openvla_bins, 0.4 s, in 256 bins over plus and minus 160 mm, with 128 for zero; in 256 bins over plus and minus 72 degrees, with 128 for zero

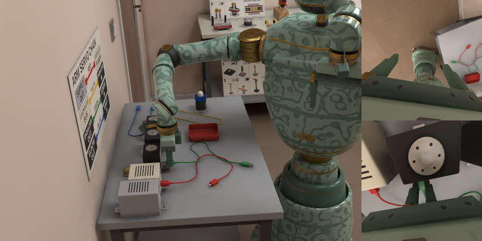R -38 143 1429, 6 88 47, -2 -47 88, 15. L 398 -34 1041, 6 88 47, -84 -21 51, 110. Base. Camera 829, -6 -88 -47

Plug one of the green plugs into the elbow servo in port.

120 128 128 128 128 128 0 128 128 128 128 128 128 255 128 128 128
